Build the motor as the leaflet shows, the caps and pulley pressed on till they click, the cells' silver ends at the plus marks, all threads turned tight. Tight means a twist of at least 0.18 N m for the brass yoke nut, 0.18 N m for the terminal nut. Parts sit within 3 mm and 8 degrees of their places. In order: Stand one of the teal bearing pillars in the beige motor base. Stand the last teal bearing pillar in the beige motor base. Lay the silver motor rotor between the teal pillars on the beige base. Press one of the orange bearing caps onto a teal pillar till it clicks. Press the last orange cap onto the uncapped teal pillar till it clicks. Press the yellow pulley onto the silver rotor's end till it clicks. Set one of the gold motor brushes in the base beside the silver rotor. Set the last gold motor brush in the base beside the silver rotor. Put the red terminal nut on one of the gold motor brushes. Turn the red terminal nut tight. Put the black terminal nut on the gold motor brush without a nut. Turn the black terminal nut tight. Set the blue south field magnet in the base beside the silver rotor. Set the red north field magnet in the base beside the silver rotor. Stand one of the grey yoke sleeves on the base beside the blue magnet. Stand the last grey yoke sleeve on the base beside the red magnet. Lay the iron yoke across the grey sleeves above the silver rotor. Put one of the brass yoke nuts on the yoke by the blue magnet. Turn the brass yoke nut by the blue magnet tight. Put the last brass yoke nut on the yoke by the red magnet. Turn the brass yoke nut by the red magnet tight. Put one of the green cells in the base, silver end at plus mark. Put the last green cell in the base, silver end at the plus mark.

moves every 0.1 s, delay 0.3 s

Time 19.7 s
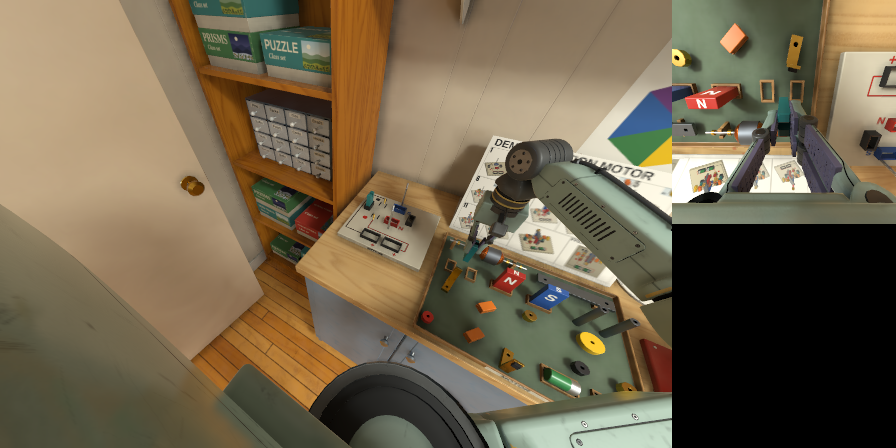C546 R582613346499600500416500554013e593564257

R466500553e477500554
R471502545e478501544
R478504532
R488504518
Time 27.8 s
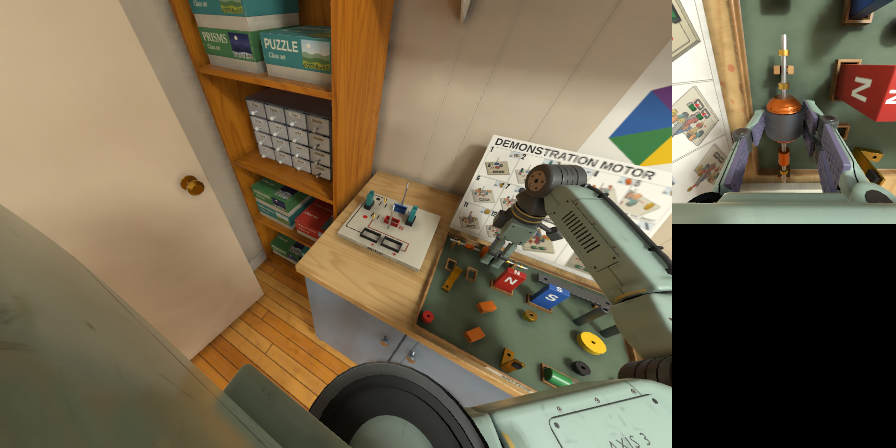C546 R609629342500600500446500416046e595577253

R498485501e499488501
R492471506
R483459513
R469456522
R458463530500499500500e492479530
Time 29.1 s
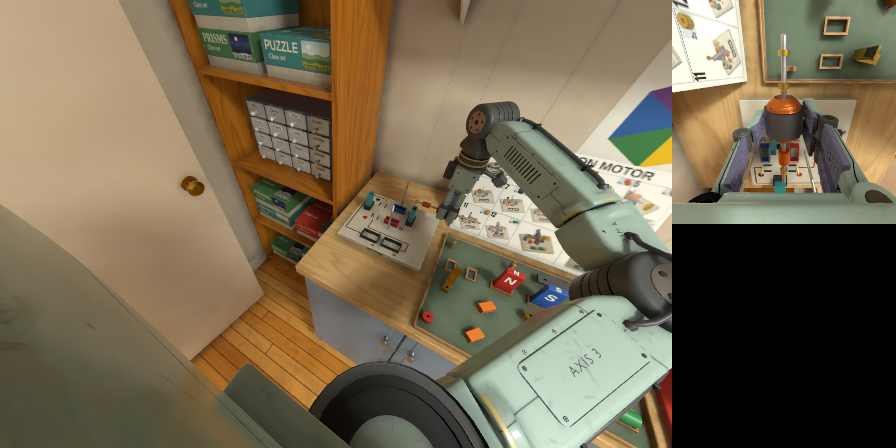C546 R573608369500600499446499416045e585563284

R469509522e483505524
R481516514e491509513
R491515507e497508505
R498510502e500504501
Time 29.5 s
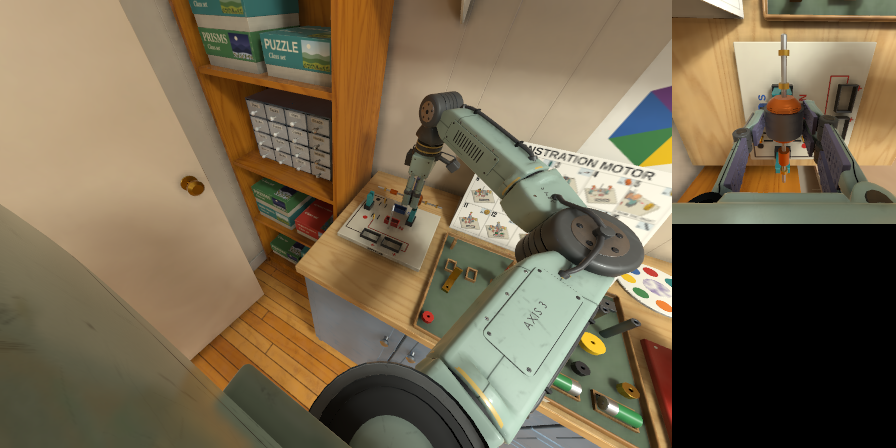C546 R553609383500600499446500416045e575564299

R500504499
hold
hold
hold
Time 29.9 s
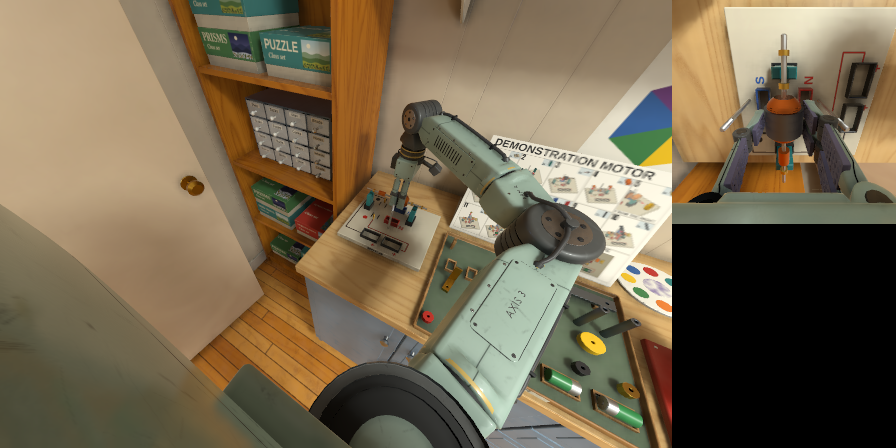C546 R550615386500600500446500416045e575566300

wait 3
R500499500
R500500500
R500501500
R500503500500499500500
R500503500
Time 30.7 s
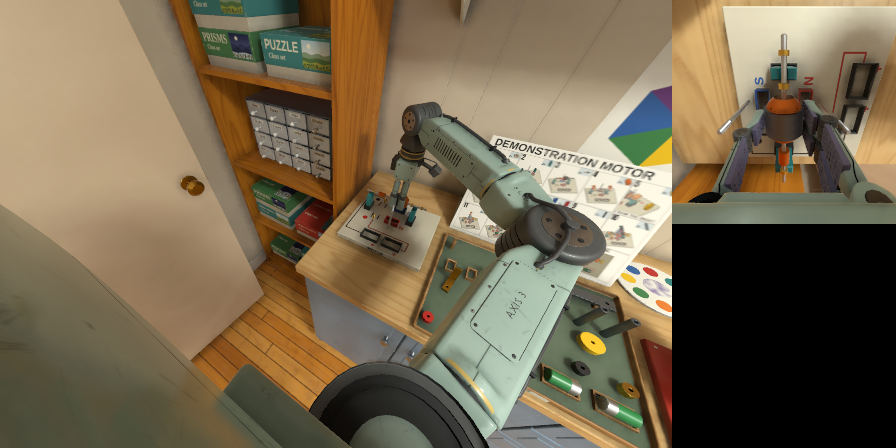C546 R550615386500600500446500416045e575566300

R499503500
R499503500
R500503500
R500503500
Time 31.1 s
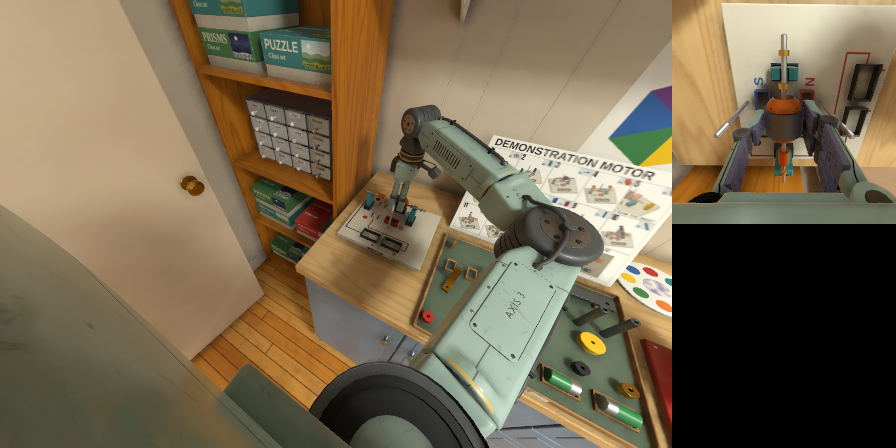C546 R550617386500600500447500415045e575567300

R500503499
R500504499
R501504500
R501503500
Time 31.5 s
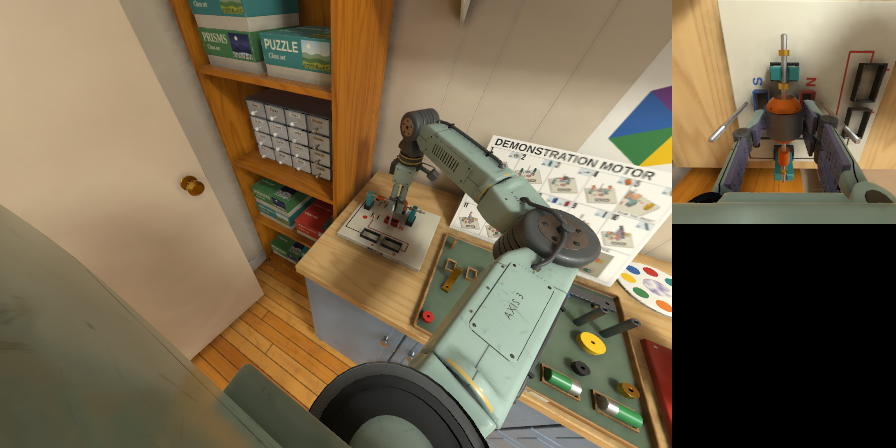C546 R549619386500600500447500415045e575569300

R500500500
hold
hold
R500501500500500500510
R500501500500500500508
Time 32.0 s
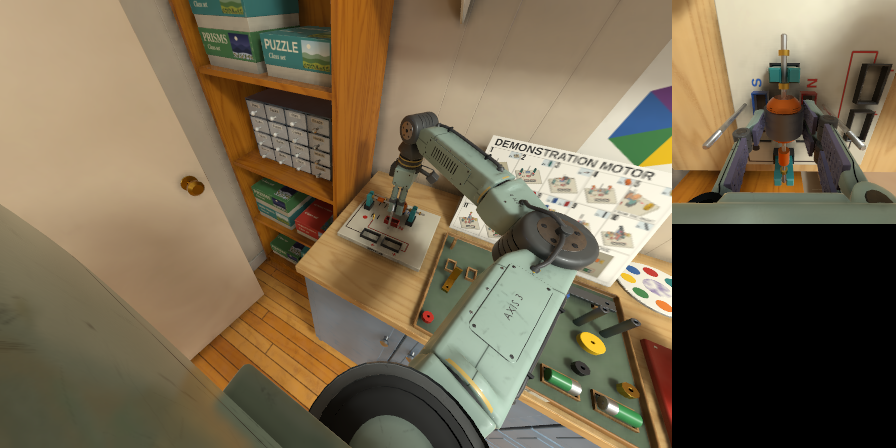C546 R550620386500600500447500415045e575569300

hold
hold
hold
hold
R500494500
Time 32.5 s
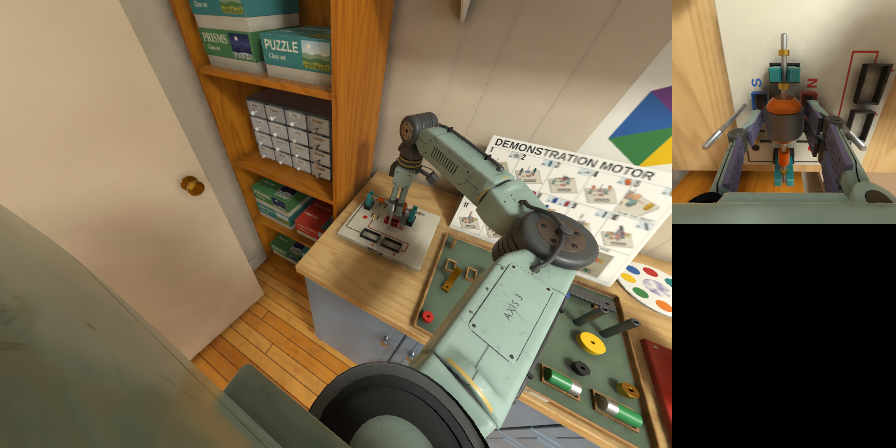C546 R550621386500600500447500415054e575570300

R500485500
R500472499e497484501
R501463497500501500500e497479499
R505463489500504500500e503481491
R512469479500507500500e511485482
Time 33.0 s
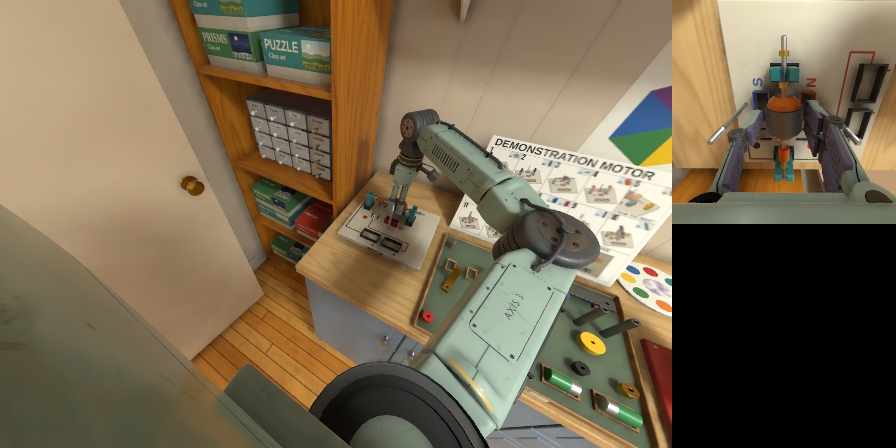C546 R550616386500600500447500415054e575566300

R520482465500511500500e522491467
R525493454500514501500e528497456
R528499449499516501500e528499450
R528500448499516500500e523488444
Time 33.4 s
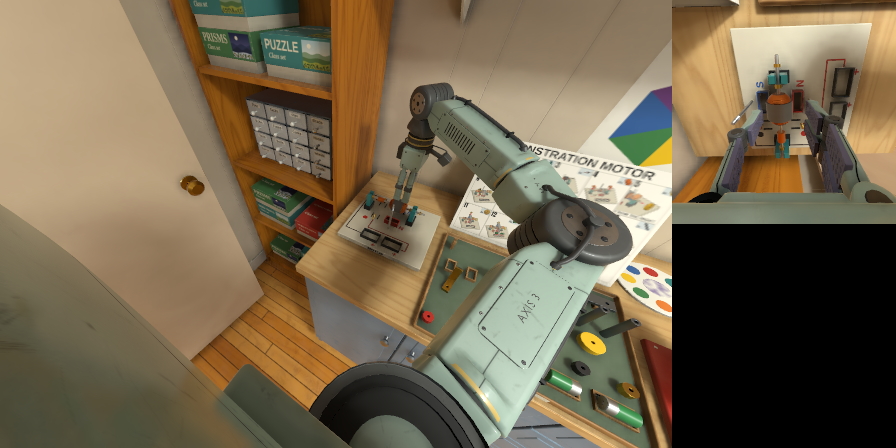C546 R553602379500600500441500419054e579560292

R528500448499517500500e518485443
R529501446499517501500e515492443
R529502446499517501500e512498443
R529503447499517500500e509503443
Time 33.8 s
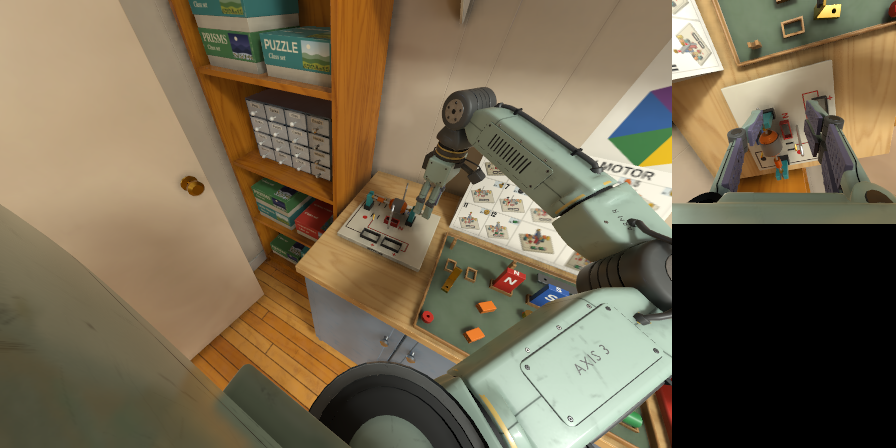C546 R565601357500600501423501436054e589556268

R529512446499517500500e506508441
R528523448499516501500e502511444
R528534448499516501500e500519443
R527540451499515500500e497522446
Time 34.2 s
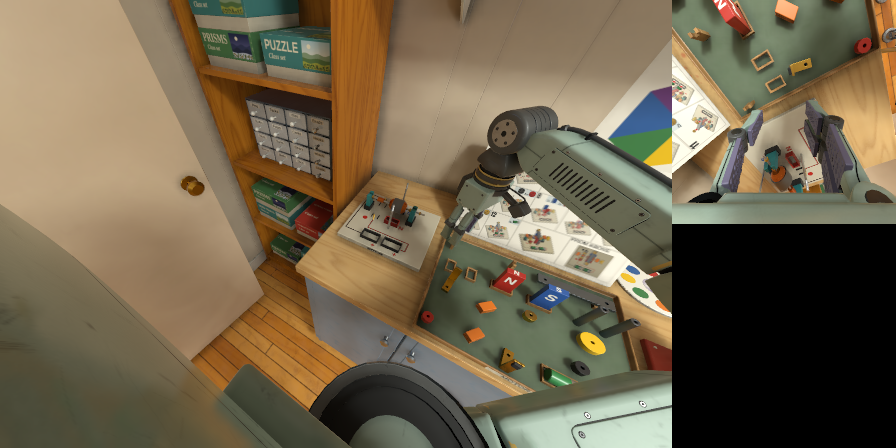C546 R577602334500600501410501457054e593557243

R521540462500512500500e495520458
R514536474500509500500e495516471
R507524486e497510486
R503513495499501500500e500508497
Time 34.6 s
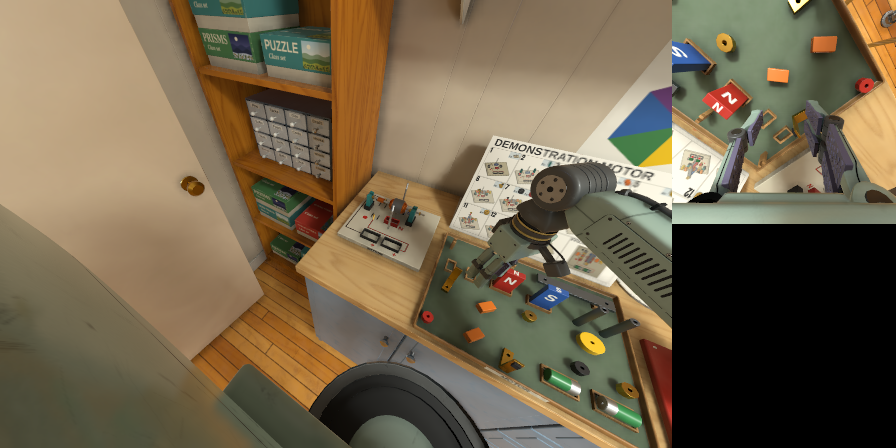C546 R588618312500600500402500479054e592566220

R501505499e501504502
Re500499500
hold
hold
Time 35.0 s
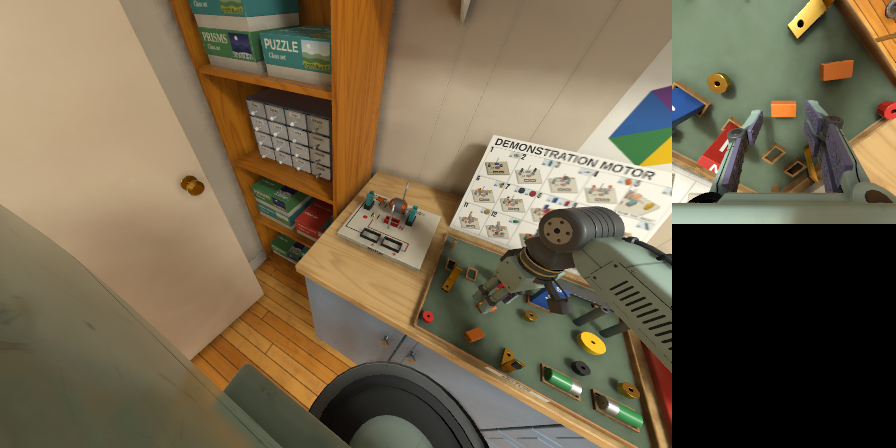C546 R591627306499600500401499485054e591569216

hold
hold
hold
R500502501
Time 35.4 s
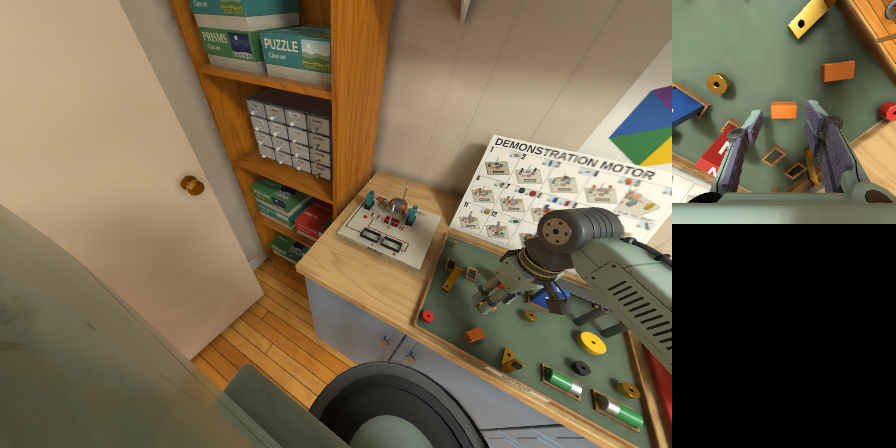C546 R591626306500600500401500485054e591568216

R500505501
R500510501
R500514500
R500513500
R500509500
R500504500
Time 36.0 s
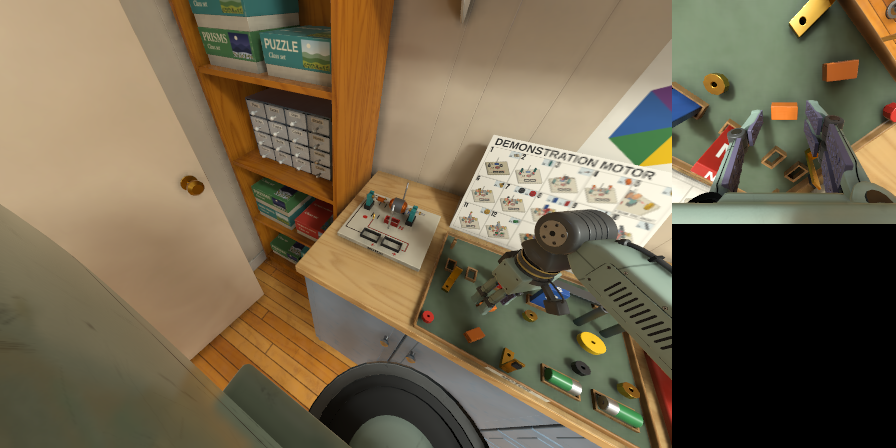C546 R591630307499600500401499485054e591571216

hold
R500500500
R500500500500500500472
hold
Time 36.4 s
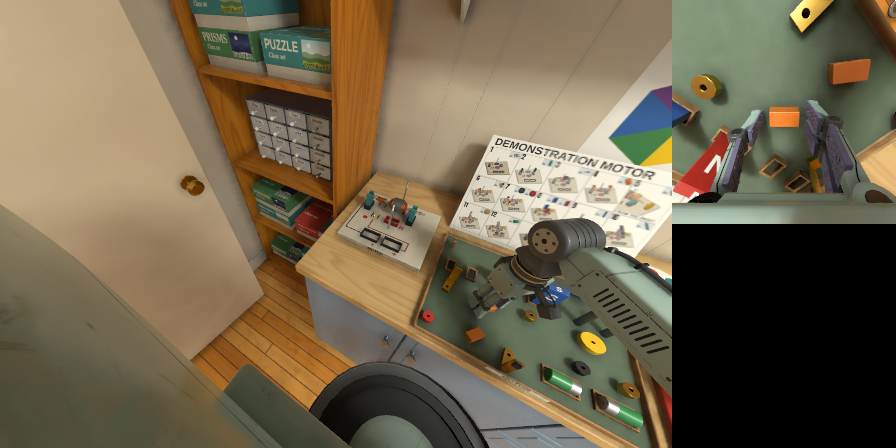C546 R591633307499600500401499485054e591572216

hold
hold
hold
hold
hold
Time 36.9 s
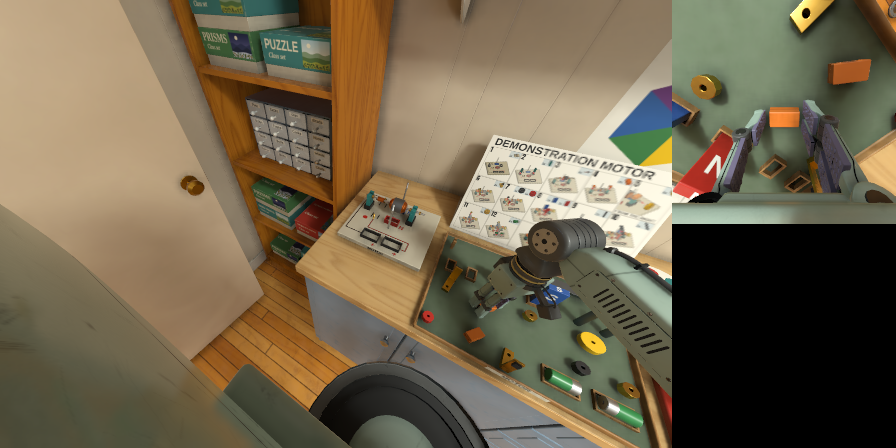C546 R591633307499600500401499485039e591572216

hold
hold
hold
R499493501
